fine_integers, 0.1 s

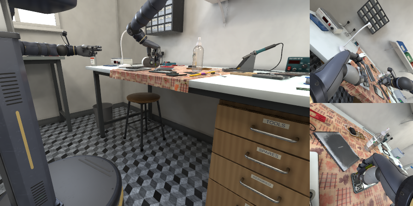R 579 -155 821, 9 -11 -99, 69 -71 14, 4, tips 15 36 124, 24 57 126, 6 53 125, -10 42 57, -21 41 52. L 471 229 904, 29 -96 0, -96 -29 0, 35, tips 15 -22 124, 24 -72 125, 6 -72 125, -10 -40 66, -22 -39 59. Base. Camera -283 -670 856, 82 49 -29, 52 -86 0
57851,-15460,82097,27865,11278,698,380,1455,3650,12409,2436,5734,12636,604,5327,12533,-1020,4202,5689,-2147,4109,5171,47124,22936,90419,14236,-10563,14252,3488,1545,-2207,12413,2363,-7196,12524,604,-7195,12531,-975,-3993,6571,-2161,-3854,5926,0,0,0

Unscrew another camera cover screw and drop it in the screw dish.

57853,-15457,82087,27863,11279,699,0,1561,3918,12322,2336,5151,12436,614,5388,12569,-1012,4212,5920,-2149,4010,5429,47130,22924,90406,14236,-10562,14253,3458,1557,-2207,12440,2359,-7149,12521,601,-7200,12528,-978,-3987,6569,-2138,-3901,5872,1,-1,5
